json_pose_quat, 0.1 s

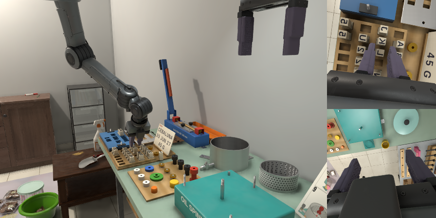R 340 -413 460, 0 0 -100, 0 -100 0, 94. L 276 215 69, 0 50 -87, 100 0 0, 27. Base. Camera -26 -740 455, 41 88 -23, 90 -43 -2
{"right": {"position": [0.340, -0.413, 0.460], "rotation": [0.001, 1.000, 0.000, 0.000], "gripper": 0.094}, "left": {"position": [0.276, 0.215, 0.069], "rotation": [0.182, -0.684, -0.682, -0.185], "gripper": 0.027}, "base": [0.000, 0.000, 0.000]}

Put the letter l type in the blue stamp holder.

{"right": {"position": [0.339, -0.412, 0.460], "rotation": [0.000, 1.000, 0.000, 0.000]}, "left": {"position": [0.276, 0.213, 0.065], "rotation": [0.182, -0.684, -0.682, -0.184]}}
